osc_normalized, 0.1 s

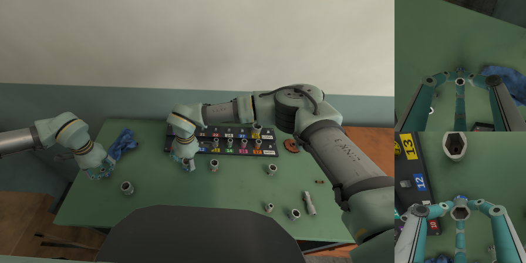R 443 66 44, 0 0 -100, -84 54 0, 31, tips 0 -22 145, 20 11 145, -21 12 145. L 389 373 38, 0 0 -100, 70 71 0, 11, tips 0 14 145, 11 -8 145, -11 -6 144. Base. Camera 103 8 644, 63 4 -77, 6 -100 0

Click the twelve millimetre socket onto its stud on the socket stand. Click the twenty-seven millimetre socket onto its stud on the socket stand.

[0.041, -0.053, 0.083, -0.001, 0.001, -0.027, 0.78, 0.000, 0.000, 0.000, 0.000, 0.000, 0.000, 0.000, 0.000, 0.000, 0.055, -0.125, 0.014, -0.003, 0.007, -0.041, 0.80, 0.000, 0.012, 0.016, 0.016, -0.009, 0.022, -0.012, -0.009, 0.022, 0.000, 0.000, 0.000]
